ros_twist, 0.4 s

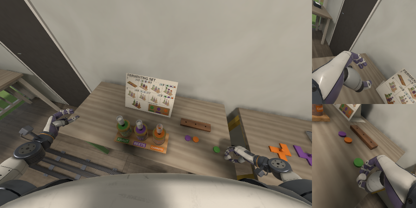R 268 -468 37, -5 26 -97, 96 28 3, 18, tips 15 30 124, 24 62 125, 6 63 125, -10 41 61, -21 40 55. L 438 460 275, 75 -57 -34, -60 -80 0, 45, tips 15 -17 125, 23 -77 125, 6 -76 125, -10 -40 66, -22 -39 60. Base. Head 0 52. Camera 125 0 768, 62 0 -79, 0 -100 0

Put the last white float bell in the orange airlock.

right_twist: {linear: {x: 0.024, y: 0.089, z: 0.092}, angular: {x: 0.01, y: 0.00, z: 0.11}}
right_gripper: {position: 0.002}
right_thumb: {thumb_x: 0.000, thumb_y: 0.000, thumb_z: 0.000}
right_index: {index_x: 0.000, index_y: 0.000, index_z: 0.000}
right_middle: {middle_x: 0.000, middle_y: 0.000, middle_z: 0.000}
right_ring: {ring_x: 0.000, ring_y: 0.000, ring_z: 0.000}
right_little: {little_x: 0.000, little_y: 0.000, little_z: 0.000}
left_twist: {linear: {x: 0.000, y: 0.000, z: 0.000}, angular: {x: 0.00, y: 0.00, z: 0.00}}
left_gripper: {position: 0.045}
left_thumb: {thumb_x: 0.000, thumb_y: 0.000, thumb_z: 0.000}
left_index: {index_x: 0.000, index_y: 0.000, index_z: 0.000}
left_middle: {middle_x: 0.000, middle_y: 0.000, middle_z: 0.000}
left_ring: {ring_x: 0.000, ring_y: 0.000, ring_z: 0.000}
left_little: {little_x: 0.000, little_y: 0.000, little_z: 0.000}
cmd_vel: {linear: {x: 0.000, y: 0.000}, angular: {z: 0.000}}
head: {pan: 0.00, tilt: 0.00}
